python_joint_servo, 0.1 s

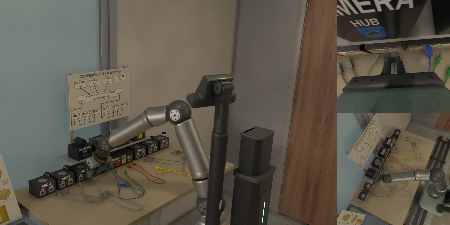R joints -8 20 11 106 -27 28 38, 606 146 35, 50 1 -87, 1 -100 0, 14. Torso joints 213. Base. Camera -650 1101 806, 62 -73 -28, -76 -65 4
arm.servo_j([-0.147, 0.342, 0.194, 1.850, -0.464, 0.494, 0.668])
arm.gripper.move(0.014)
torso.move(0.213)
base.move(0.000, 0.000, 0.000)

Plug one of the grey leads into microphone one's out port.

arm.servo_j([-0.149, 0.360, 0.189, 1.825, -0.470, 0.493, 0.667])
arm.gripper.move(0.000)
